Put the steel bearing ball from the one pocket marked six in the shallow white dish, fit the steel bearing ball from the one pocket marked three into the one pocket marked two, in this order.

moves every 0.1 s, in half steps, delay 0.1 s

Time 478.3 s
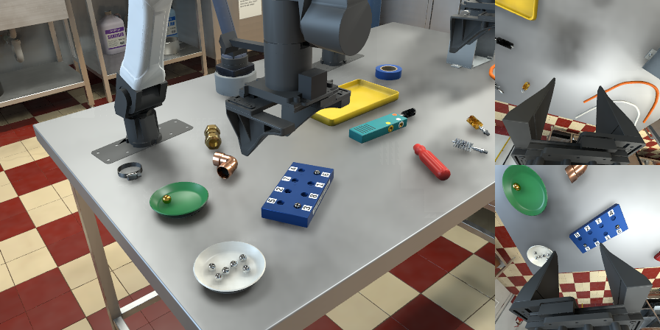C530 R503576394498600503572499569075 L610578496498600501572501569075

hold
R505500506499498498500
R512498514497494497497
R524502529497488497500
R543504545496484495486
R556518557496480495500
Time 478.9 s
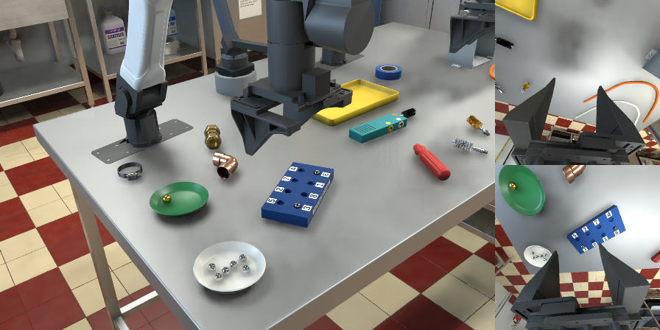C530 R506577397499600502569499573061 L610578496498600501572501569075

R564534564497476497486
R559546558499476498500
R548550541497478500486
R531552524498482501500
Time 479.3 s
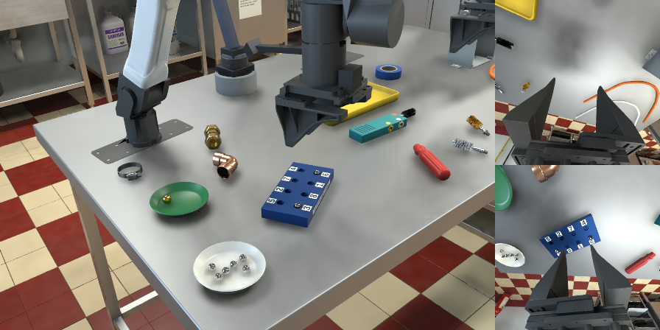C530 R518583408502600500556499583033 L610578496498600501572501569075

R519548513500486503492
R511540507501490502500
R504530502500494500500
R500522500
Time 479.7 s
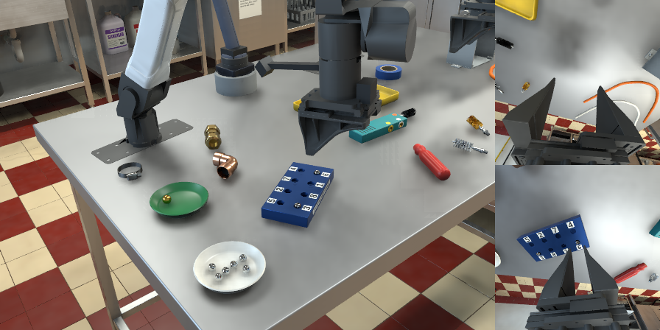C530 R522591410503600499549499587022 L610578496498600501572501569075

R500516500500496503500
hold
hold
hold
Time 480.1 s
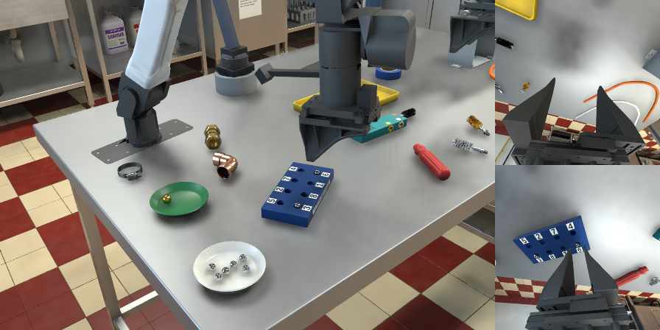C530 R522592410503600499549499587022 L610578496498600501572501569075

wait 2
R500512497501500502500
R499518493
R505528493500500500500
R505534493502500499500
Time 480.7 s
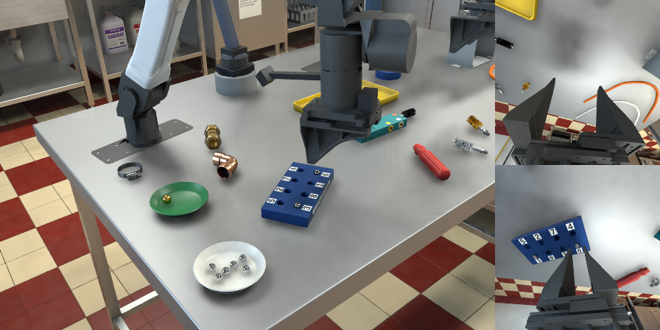C530 R523594409503600499549499587022 L610578496498600501572501569075

R503536495
R500534494
R500528497500498500500
R499522498
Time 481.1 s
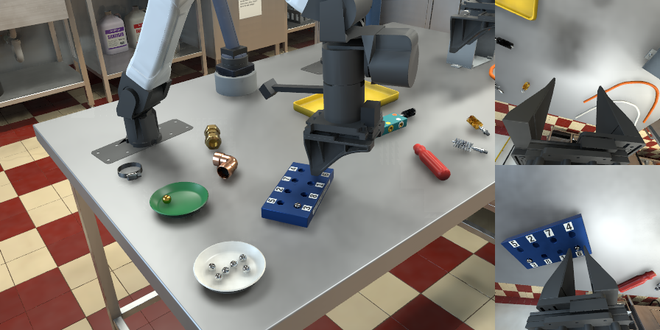C530 R524598408504600499549499587022 L610578496498600501572501569075

R497520500
R497520500501500502500
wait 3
R497520500501500502478
hold
hold
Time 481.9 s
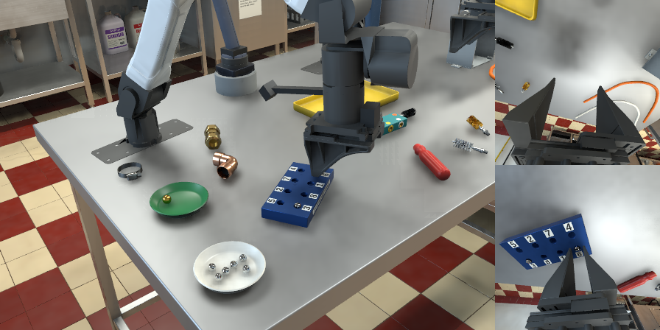C530 R524598408504600499549498587008 L610578496498600501572501569075

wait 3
R502490496500504497500
R505460490498508494500
R496434480495514494500
R483422464494520492500
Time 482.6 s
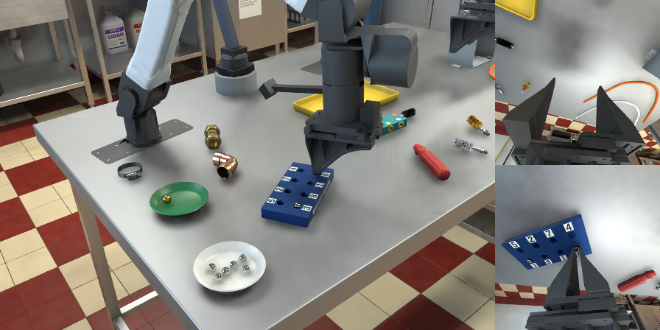C530 R523594408504600499552498585008 L610578496498600501572501569075

R457436442495524494500
R434460428497528497500
R429476416497528497500
R432484410495528494500
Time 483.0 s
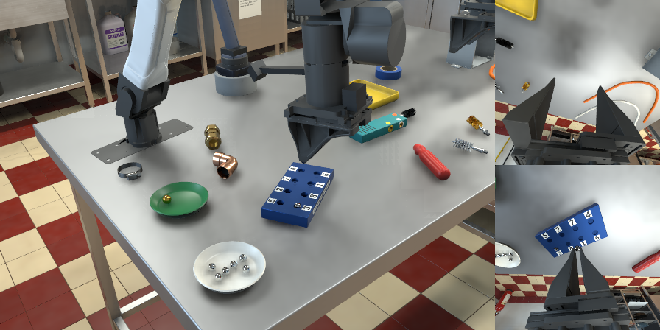C530 R514587397505600497565499576008 L610578496498600501572501569075

R428494409497528497500
R425502414500528500500
R428504417502526499500
R431510422503526497500
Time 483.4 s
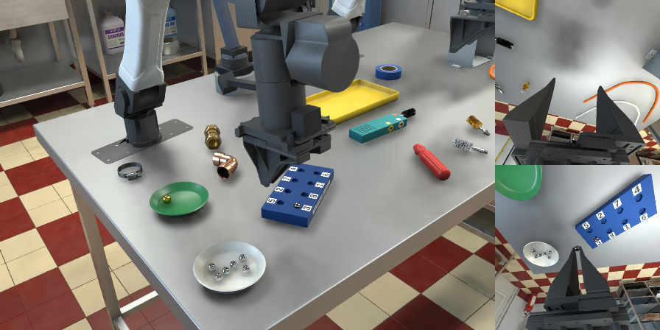C530 R500586380505600494578499562008 L610578496498600501572501569075

R444518430503524497500
R454526442502520499500
R468534462503516500500
R481538477504512499500
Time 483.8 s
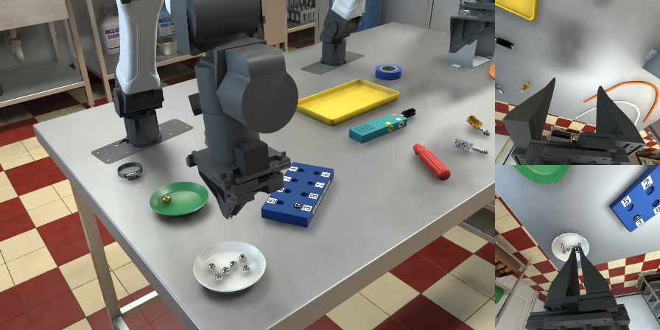C530 R489590367505600494587498549008 L610578496498600501572501569075

R493532485502510499500
R498526491502506499500
R497520497
R498518501
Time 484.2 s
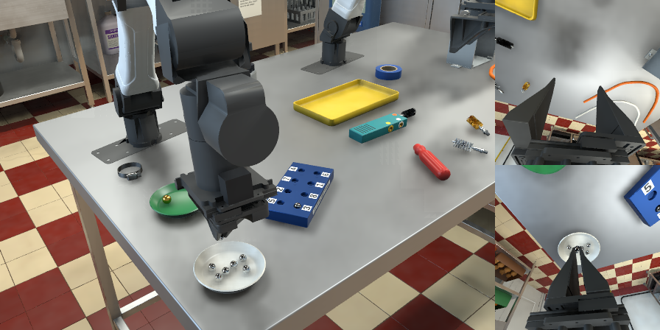C530 R487594365506600494589498545008 L610578496498600501572501569075

hold
R498514501
hold
R500512503503502500500
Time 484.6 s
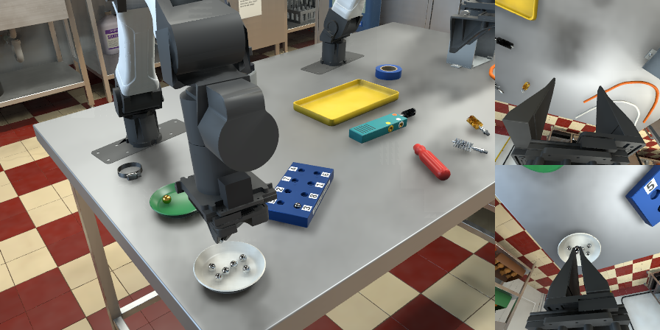C530 R487594364505600494589498545008 L610578496498600501572501569075

hold
hold
R504516502
R508522504503500500500
R507530502
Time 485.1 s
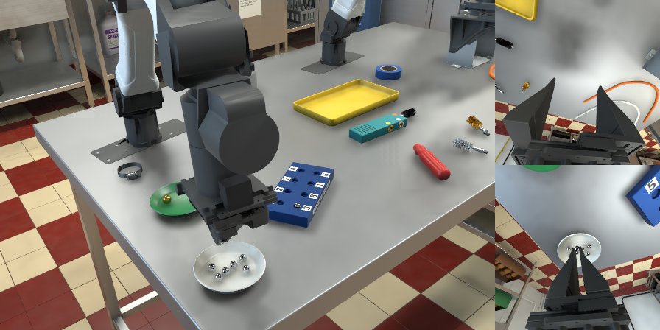C530 R488595364505600494589498545008 L610578496498600501572501569075

R508538501503498500500
R508540501
R507536502
R504528502
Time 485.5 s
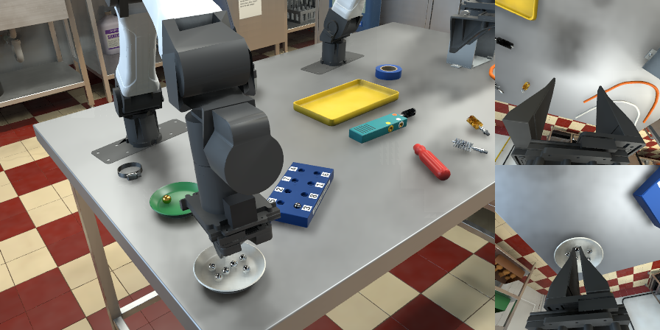C530 R489600364505600494589498545008 L610578496498600501572501569075

R505524503
R505526503
hold
hold
R505530503
R505534503
R505536503
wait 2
R505536503503500500510
R505536503503500500508
hold
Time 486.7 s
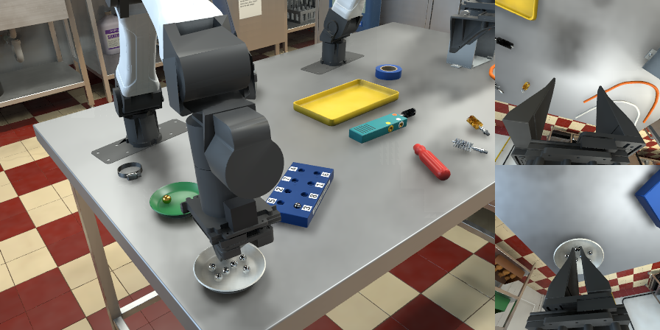C530 R489602363505600494589498545017 L610578496498600501572501569075

hold
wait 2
R508492501499496498500
R510460497497494497500
R517430504497488497500
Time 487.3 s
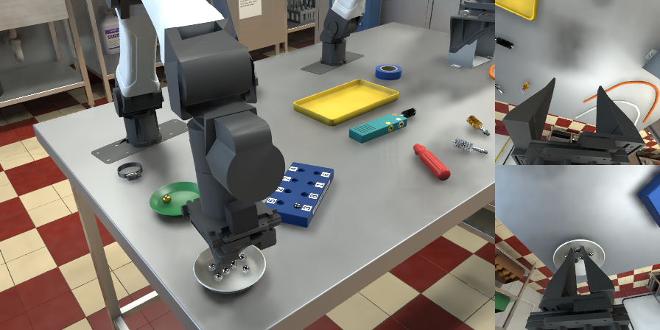C530 R489600364505600495589498546016 L610578496498600501572501569075

R527414514495482497506
R546422542496478498500
R564440566499478498500
R572464573499478498500
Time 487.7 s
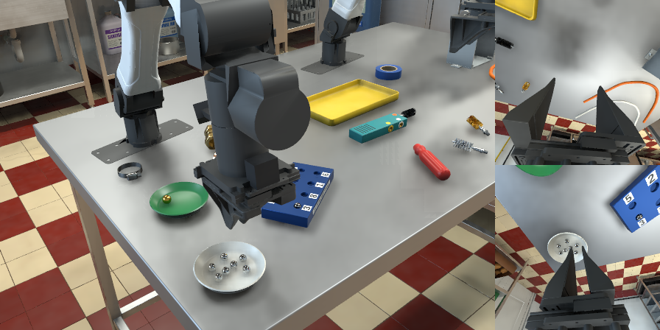C530 R496588371505600496582498557016 L610578496498600501572501569075

R572484573498478501500
R562508568501480504500
R552526558504482505500
R538530542504488505500
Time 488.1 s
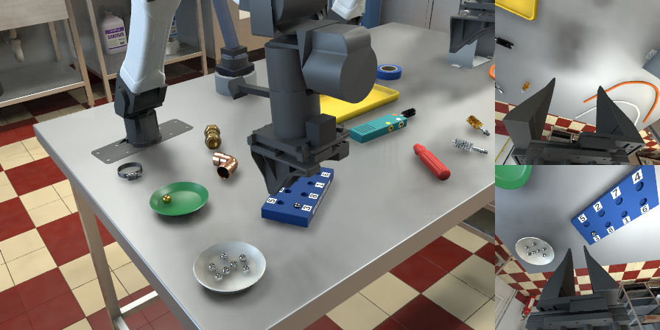C530 R509589384505600497573498568022 L610578496498600501572501569075

R529534528501490504500
R517536514501492504500
R505532506503494503500
R500526503503496503500
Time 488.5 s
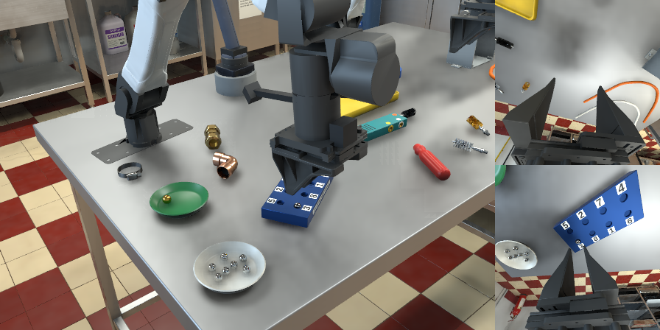C530 R513593387504600498570498572022 L610578496498600501572501569075

R501518504
hold
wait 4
R501518502
R501524502
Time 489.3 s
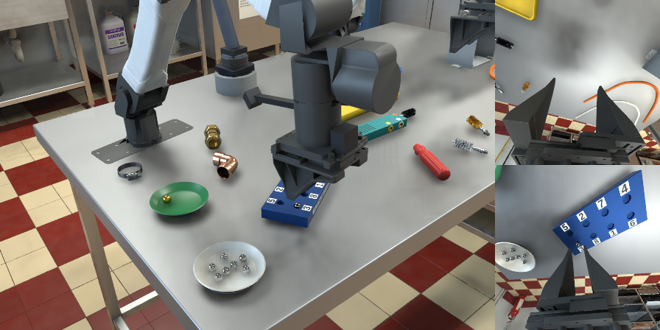C530 R513594387504600498569498572022 L610578496498600501572501569075

R501532502
R503534500501498504500
R502532499
R500526500
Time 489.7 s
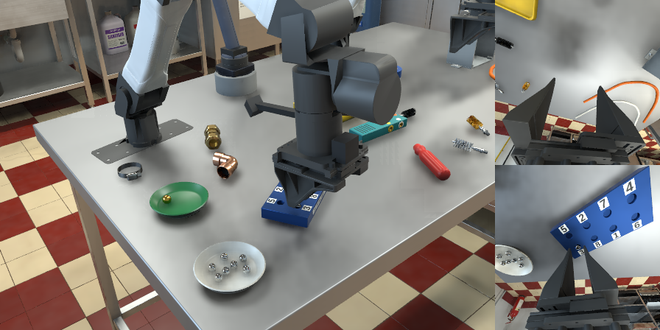C530 R514598387503600498569499572022 L610578496498600501572501569075

R501522502
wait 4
R500524500501498502478
hold
hold
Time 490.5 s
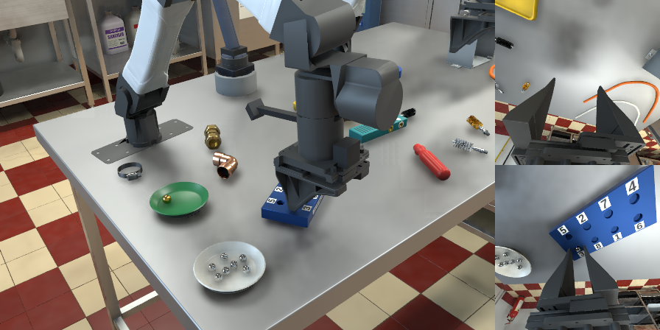C530 R514598387504600498569499573009 L610578496498600501572501569075

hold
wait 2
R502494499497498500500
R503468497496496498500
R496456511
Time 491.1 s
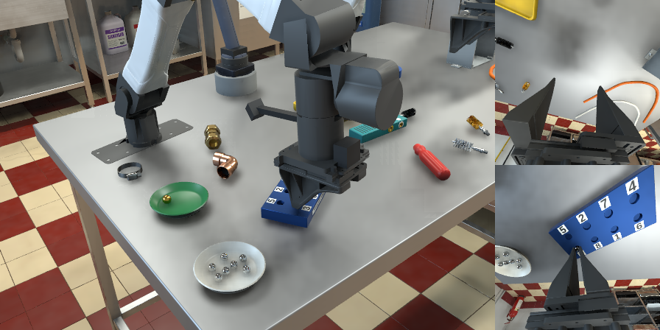C530 R514597387503600498568499573008 L610578496498600501572501569075

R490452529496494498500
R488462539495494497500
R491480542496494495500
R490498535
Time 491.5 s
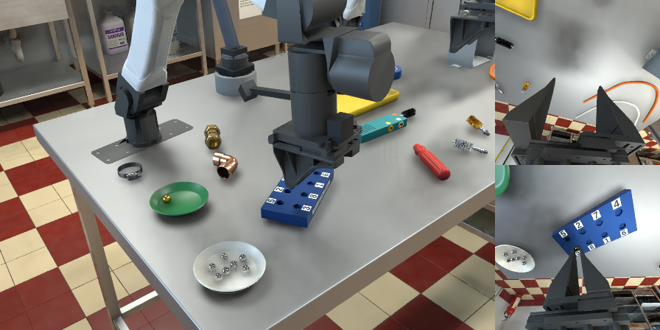C530 R512592393505600497566499575009 L610578496498600501572501569075

R492510528500496500500
R496520517501498502500
R499524511503498503500
R501516504
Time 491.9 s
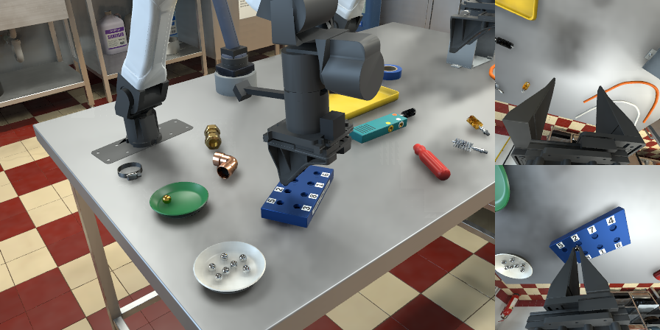C530 R511595397504600498564499576008 L610578496498600501572501569075

R501512504
R501512504
hold
hold
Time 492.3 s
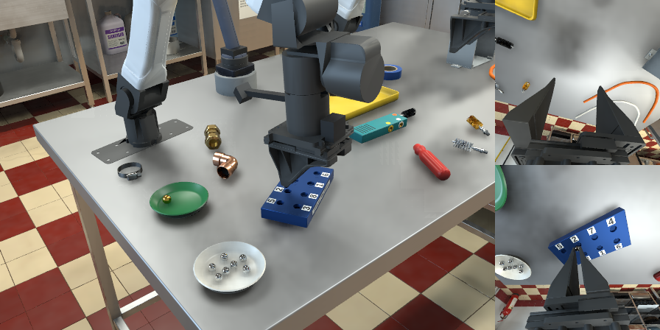C530 R511595397504600498564499577008 L610578496498600501572501569075

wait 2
R501514504
R503518503
R503524503
R503526503
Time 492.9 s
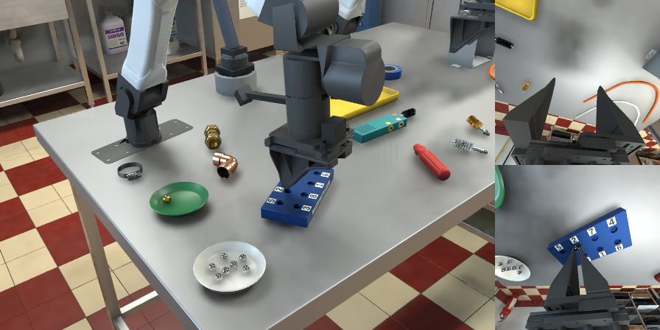C530 R511597396504600498564499577008 L610578496498600501572501569075

R501526504
R501522504
hold
R500520503
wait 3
R500520503500500503510
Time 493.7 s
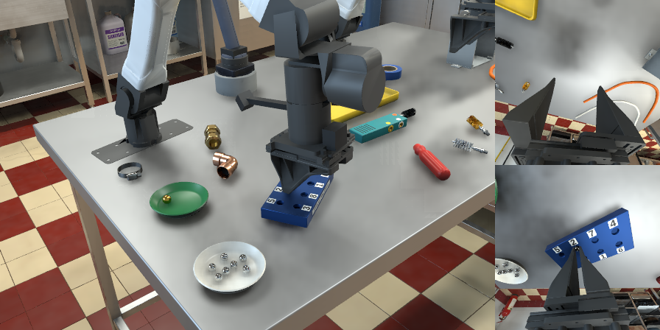C530 R511598397504600498564499577008 L610578496498600501572501569075

R500520503500500503508
R501520504
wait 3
R504492502500500497500
R507466499498500494500
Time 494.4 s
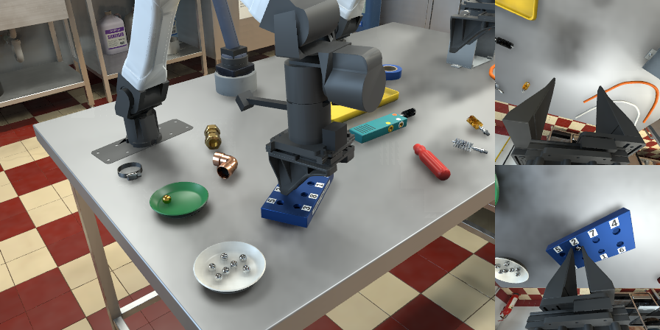C530 R511598396503600497564500577016 L610578496498600501572501569075

R503440503
R498422507496500495529
R483418520
R466422531497500497540
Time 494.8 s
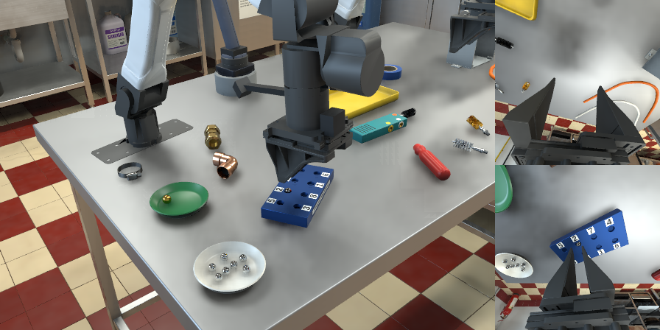C530 R510589398503600498564500577027 L610578496498600501572501569075

R460434536499500498537
R464452535
R472470529
R481480521
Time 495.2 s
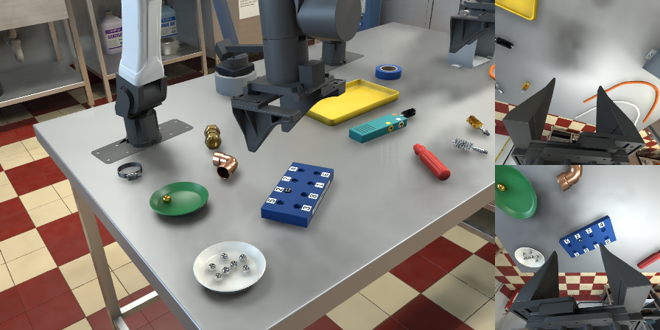C530 R503577404505600496564500577075 L610578496498600501572501569075

hold
hold
R495496507
hold
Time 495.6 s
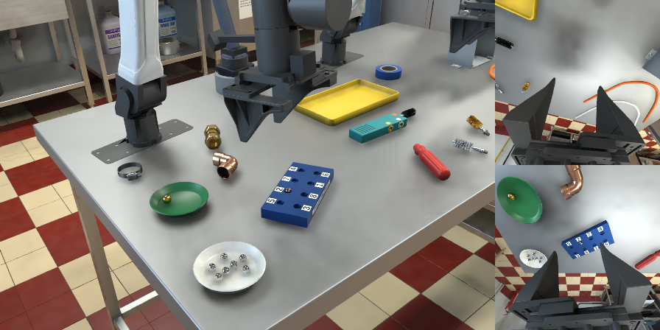C530 R502577405504600497564500577075 L610578496498600501572501569075

hold
hold
hold
hold
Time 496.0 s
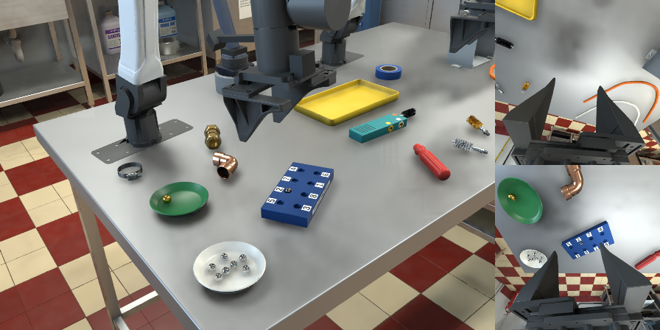C530 R502577405504600497564500577075 L610578496498600501572501569075

hold
hold
hold
hold
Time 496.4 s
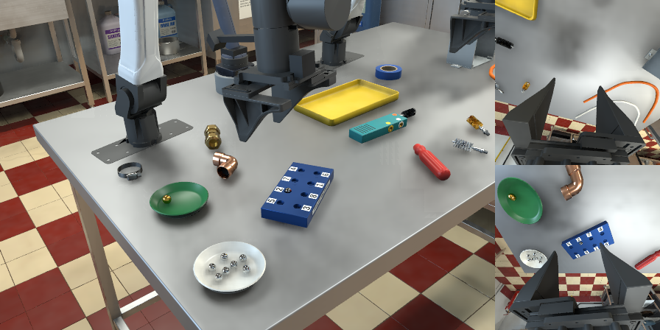C530 R502577405504600497564500577075 L610578496498600501572501569075

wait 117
R498496504
hold
hold
hold
hold
hold
hold
hold
hold
hold
hold
hold
hold
hold
hold
hold
hold
hold
hold
hold
hold
hold
hold
hold
hold
hold
hold
hold
hold
hold
hold
hold
hold
hold
hold
done
